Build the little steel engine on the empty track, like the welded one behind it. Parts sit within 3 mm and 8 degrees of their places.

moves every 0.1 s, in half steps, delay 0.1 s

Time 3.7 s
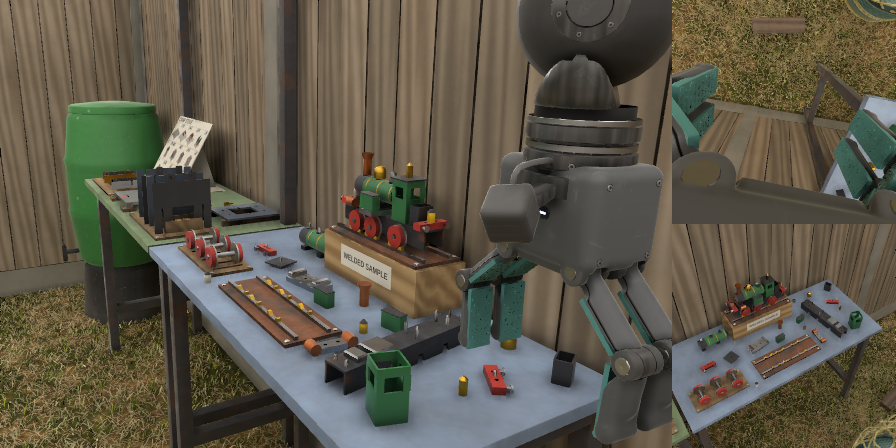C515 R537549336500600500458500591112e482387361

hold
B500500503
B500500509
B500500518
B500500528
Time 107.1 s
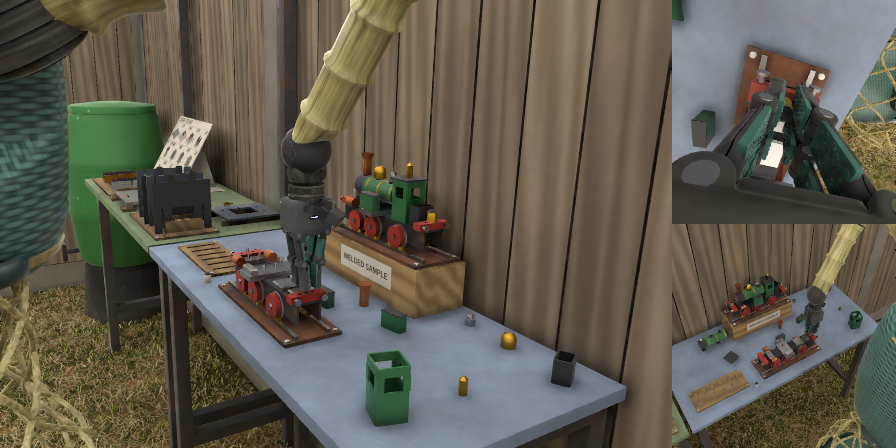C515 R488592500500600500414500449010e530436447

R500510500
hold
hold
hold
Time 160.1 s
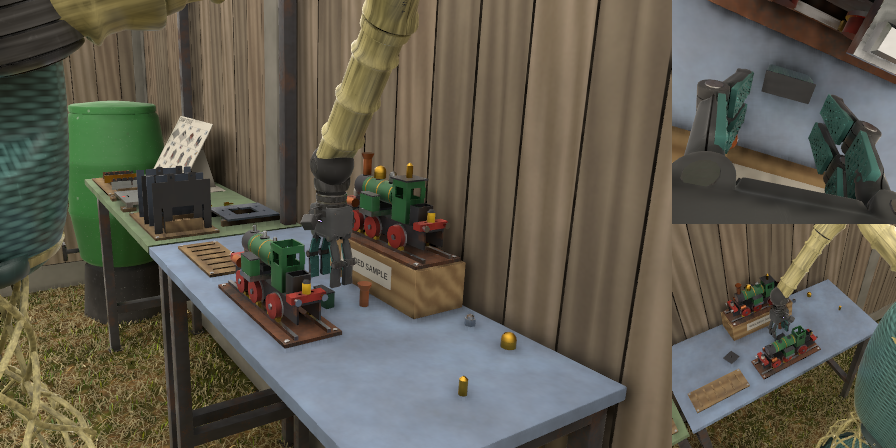C515 R499604540500600499441500581065e524450472

hold
R497506500
R497516500
R500528500
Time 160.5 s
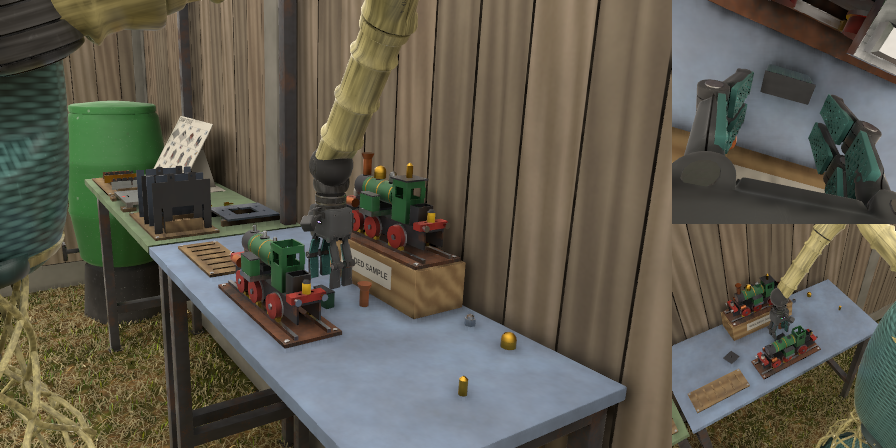C515 R499605540500600500441500581065e524451473

R500536500
R500532500e500524511
R500522500e503518503
R500508500
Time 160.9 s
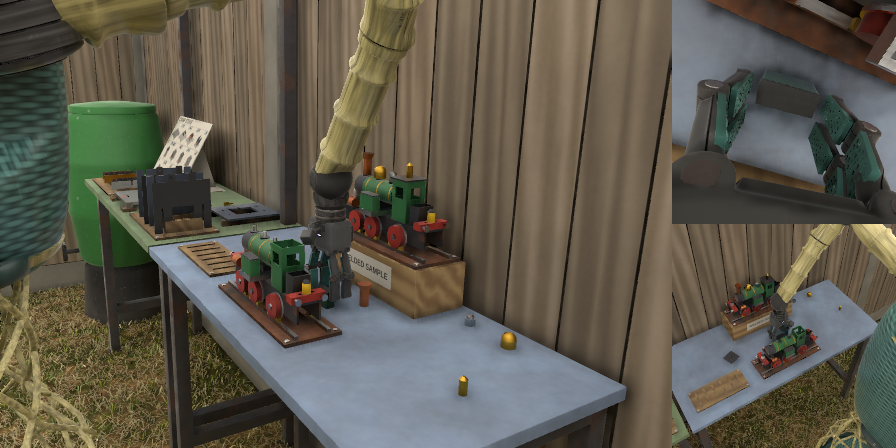C515 R499612540500600500441500581065e524456476

hold
R500500500500500500473
R500500500
hold
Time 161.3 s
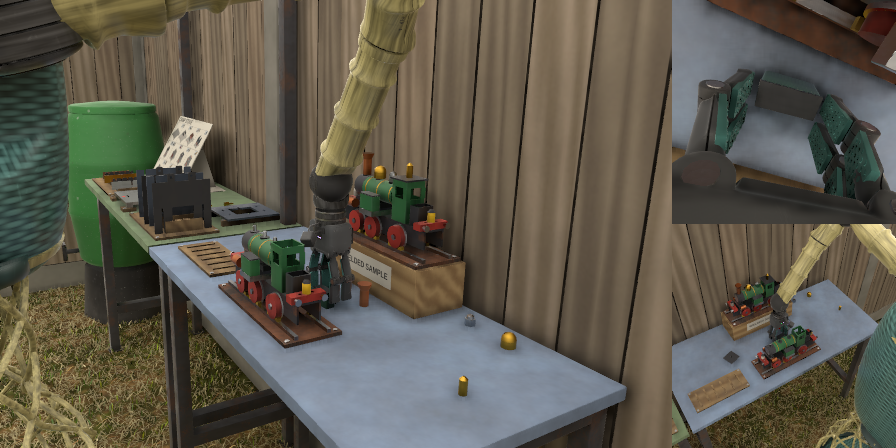C515 R499612540500600500441500581049e524456476

hold
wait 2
R497490500
R497476500
R497454500
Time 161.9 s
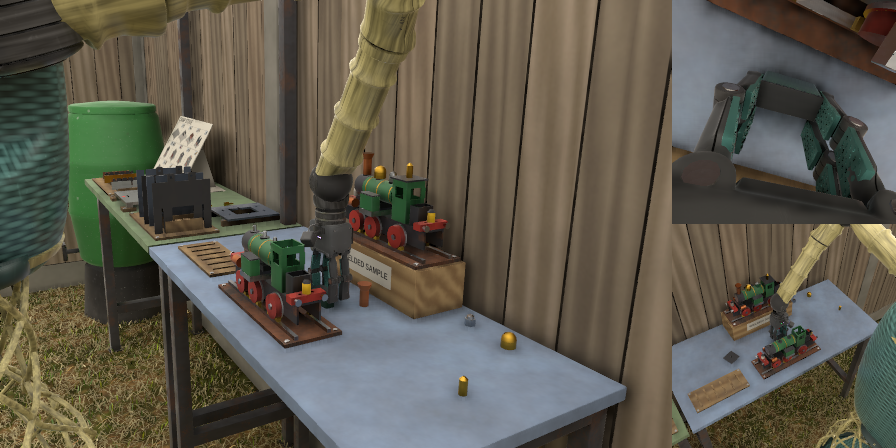C515 R499611540500600500441500581049e524454475

R497434500500502500500e501456476
R490418502500506500500e500444469
R482410502500506500500e494438472
R468412505499506501500e486438480
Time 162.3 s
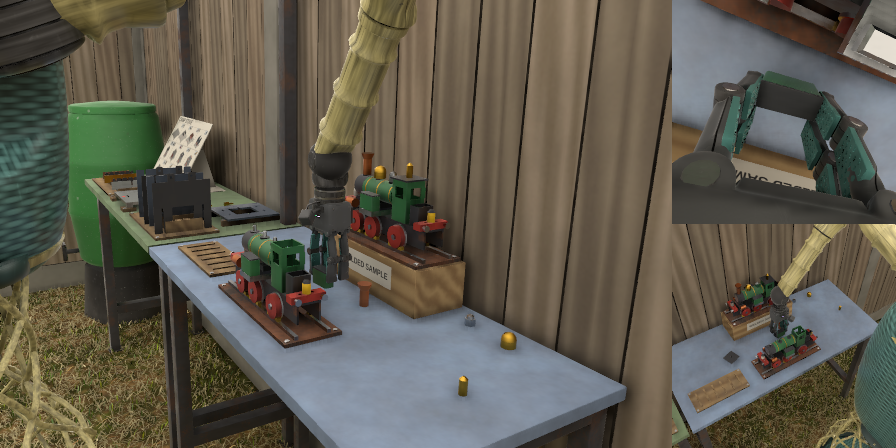C515 R498596540500600500444500583049e523442469

R455424506497508500500e482444490
R442446508497508500500
R439470508500506500500
R448498505
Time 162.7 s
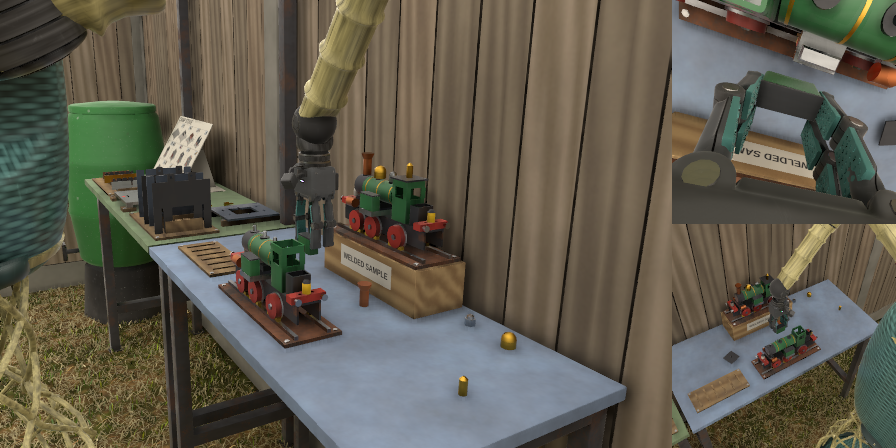C515 R487582541501600499448501585049e517432471

R465516505
R482526502e497518520
R494524500
R499514499
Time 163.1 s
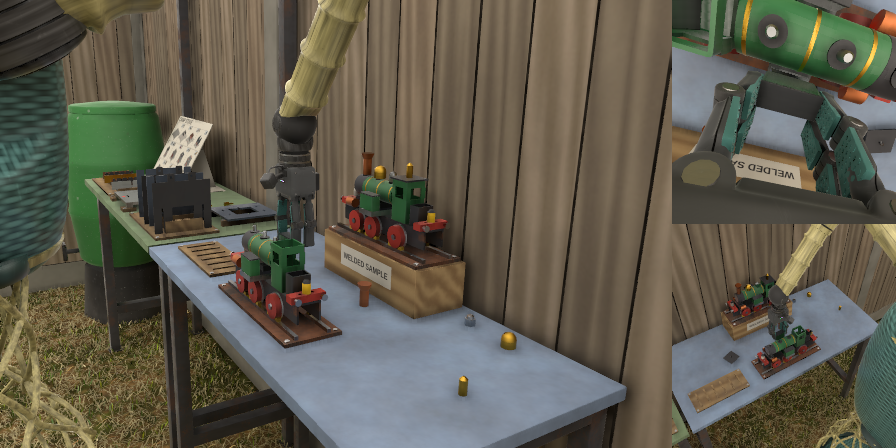C515 R481586542500600500449501586049e516434476

hold
hold
hold
R500502500500502500500
